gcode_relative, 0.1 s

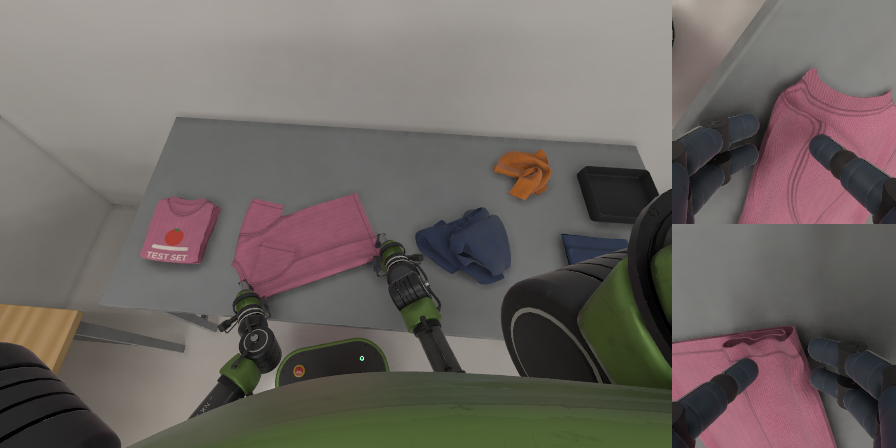R 393 -194 34, 43 8 -90, -90 9 -43, 34, tips 0 -26 146, 12 25 147, -12 25 147. L 331 172 34, 44 7 -90, 83 34 43, 34, tips 0 26 145, 12 -25 147, -12 -25 147. Base. Camera 92 -11 902, 44 -8 -90, -18 -98 0

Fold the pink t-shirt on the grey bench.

T1 G91 G1 X-3.9 Y-0.9 Z11.7 A-0.1 B1.4 C0.0 S35.1
T2 G91 G1 X-3.5 Y-0.7 Z11.5 A-0.1 B1.4 C0.0 S34.8
